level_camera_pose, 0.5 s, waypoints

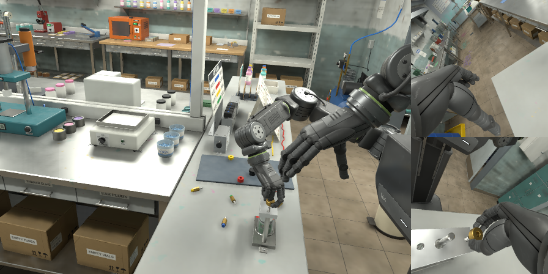R 218 554 797, 0 100 0, 62 0 -78, 20, tips 13 23 104, 20 55 105, 5 56 105, -9 34 52, -18 33 46. L 191 264 465, 0 100 0, 100 0 -3, 81, tips 13 10 103, 18 -89 104, 3 -90 105, -11 -90 102, -24 -88 86. Base. Camera 719, 2 41 91, 100 -5 0
R554638449500600500562500422020t500500500i500500500m500500500r500500500l500500500 L548566366500600500600500497081t500500500i500500500m500500500r500500500l500500500 B500500500

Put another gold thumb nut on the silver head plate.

R554642450500600500562500422006t500503499i500498500m500498499 B500499500
